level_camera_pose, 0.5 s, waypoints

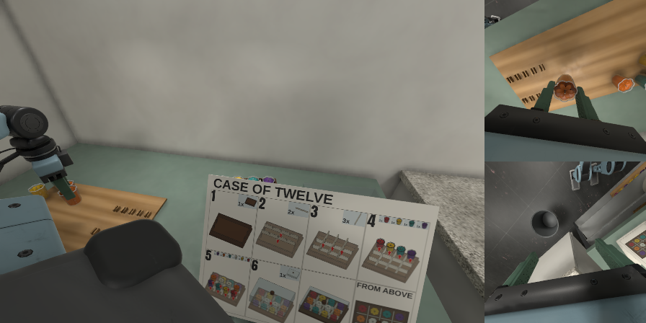R 384 336 -114, -1 100 0, -74 -1 67, 110. L -494 389 415, 1 100 0, -70 0 72, 40. Base. Head 42 35. Camera 525, 0 57 82, 100 0 0
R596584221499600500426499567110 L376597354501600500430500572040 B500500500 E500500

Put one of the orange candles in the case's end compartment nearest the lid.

R596584222 L428597361501600501431500572032
